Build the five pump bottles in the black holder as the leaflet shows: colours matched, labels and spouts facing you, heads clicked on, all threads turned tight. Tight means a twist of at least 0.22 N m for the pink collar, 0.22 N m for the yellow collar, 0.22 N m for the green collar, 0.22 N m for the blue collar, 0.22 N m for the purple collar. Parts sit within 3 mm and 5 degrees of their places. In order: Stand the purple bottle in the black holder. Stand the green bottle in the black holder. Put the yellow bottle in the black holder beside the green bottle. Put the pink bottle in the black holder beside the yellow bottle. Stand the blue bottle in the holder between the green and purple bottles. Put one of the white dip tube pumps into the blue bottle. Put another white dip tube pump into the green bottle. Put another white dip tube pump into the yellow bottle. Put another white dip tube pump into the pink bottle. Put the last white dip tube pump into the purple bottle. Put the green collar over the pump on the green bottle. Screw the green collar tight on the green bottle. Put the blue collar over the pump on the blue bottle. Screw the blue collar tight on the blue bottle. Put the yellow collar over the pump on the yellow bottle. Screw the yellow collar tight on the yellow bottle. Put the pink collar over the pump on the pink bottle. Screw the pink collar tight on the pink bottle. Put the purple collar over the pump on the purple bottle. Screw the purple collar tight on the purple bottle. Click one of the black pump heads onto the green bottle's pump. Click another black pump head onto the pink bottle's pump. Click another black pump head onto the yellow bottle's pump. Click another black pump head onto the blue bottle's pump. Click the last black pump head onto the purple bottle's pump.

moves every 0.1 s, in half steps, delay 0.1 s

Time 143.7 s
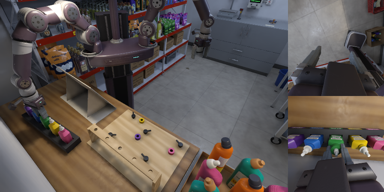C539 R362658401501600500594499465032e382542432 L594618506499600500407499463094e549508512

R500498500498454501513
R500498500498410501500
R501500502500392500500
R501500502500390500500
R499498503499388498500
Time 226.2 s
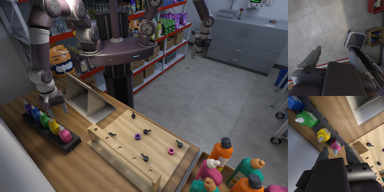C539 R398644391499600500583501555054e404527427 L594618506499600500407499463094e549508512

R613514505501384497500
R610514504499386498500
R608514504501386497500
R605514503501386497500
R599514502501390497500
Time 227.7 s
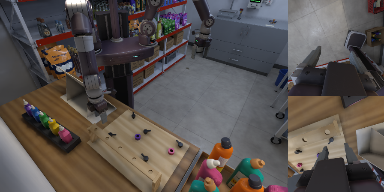C539 R446650392500600500429500571054e436532424 L595618506499600500407499463094e549508512

B519511500
B532518500
B543524500
B549528500
B551529500
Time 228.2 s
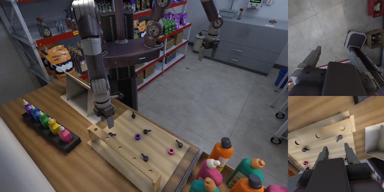C539 R459650382500600500429500571054e446532415 L607617495499600500407499463094e559508503

B548528500
B542524500
B532518500
B518510500
hold
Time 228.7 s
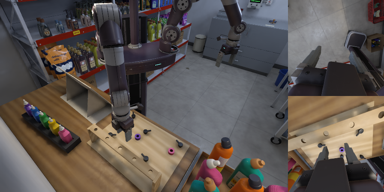C539 R480650365500600500429500571054e467531399 L628618479499600501407499463094e580508487

hold
hold
hold
hold
hold
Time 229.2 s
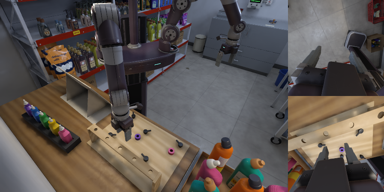C539 R479650366500600500429500571054e468532398 L627618480499600500407499463094e582508486

hold
hold
hold
R513502501500482500500
R535506499500458500500
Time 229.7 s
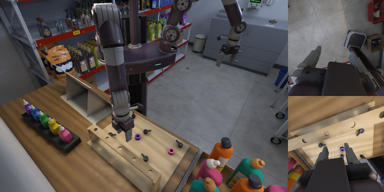C539 R480650366500600500428500570054e469532398 L627618479499600500407499463094e582508486

R559512499500430500500
R578516502499410498500
R586518504502398499500
R586520504502394499500
R586522504501394497500
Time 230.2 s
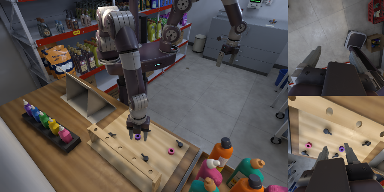C539 R498654366499600500400499503054e479537398 L628618479499600500407499463094e582508486

R588524503501394497500
R589526501501394497500
R588528503501394497500
R588532503501394497500
R587536501501396497500
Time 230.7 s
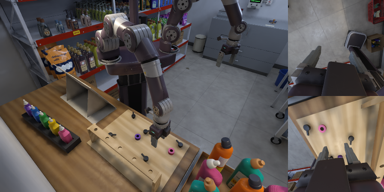C539 R522662367499600501442500419054e494548399 L628618479499600500407499463094e582508486

R578544502499406498500
R563550502498424497500
R537550502499454496500
R513542501501480497500
R500524500 L496498501
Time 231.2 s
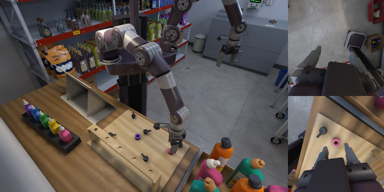C539 R538674367499600501504501400054e504565401 L628618479499600500407499463094e581508486

hold
hold
R498498501
hold
hold
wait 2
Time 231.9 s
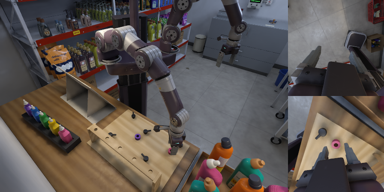C539 R538676367500600501504501400054e504569401 L628618479499600500407499463094e582508486

hold
hold
R496498501
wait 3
R497516502497500499500
R497536502
R498542504
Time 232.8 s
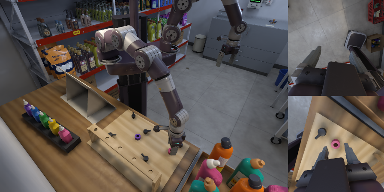C539 R538677367500600500504500400054e504569401 L628618479499600500407499463094e581508486

R498536501
R498520501
R497506502
hold
hold
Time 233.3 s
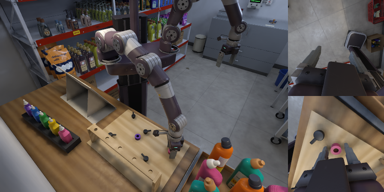C539 R538685367500600500504500400054e504577401 L628618479499600500407499463094e581508486

hold
R497498499500500500460
R497498499500500500460
R498498501500500500460
R498498501500500500490
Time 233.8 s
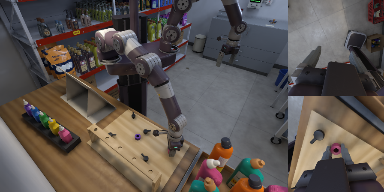C539 R538685367500600500504500400033e504577401 L628618479499600500407499463094e582508486

R497494502500500500490
R496474501499500498490
R489452502
R463436505500494500500
R432434509501490502500
R401436510501486502500
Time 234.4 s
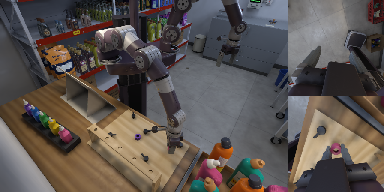C539 R535677367501600499506499400033e503566400 L628618479499600500407499463094e582508486

R383440512501482502500
R373444514503482501500
R371446515504482502500
R370450513502482503500
R370452513501482502500
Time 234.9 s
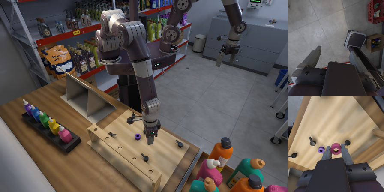C539 R506662370501600499521499402033e486543398 L627618479499600500407499463094e582508486

R370454513501480502500
R369456516501480502500
R368460514501482502500
R368462514501482502500
R367464515501482504500
